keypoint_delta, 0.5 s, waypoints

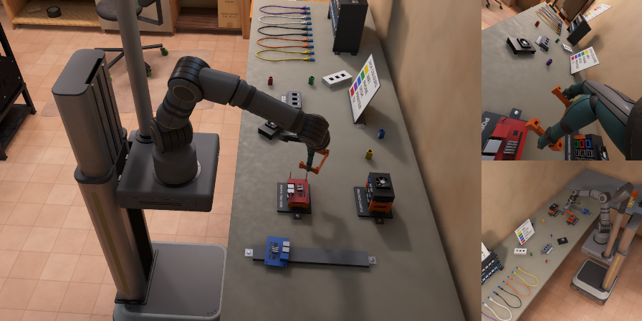R 217 878 910, 1 100 0, 47 0 88, 81, tips 12 -9 104, 18 86 105, 3 85 105. Base. Camera 1000, 0 70 71, 100 -1 0

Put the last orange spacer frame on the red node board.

R458515453538499503461499498t500508502i500496501m500497500 B500500500
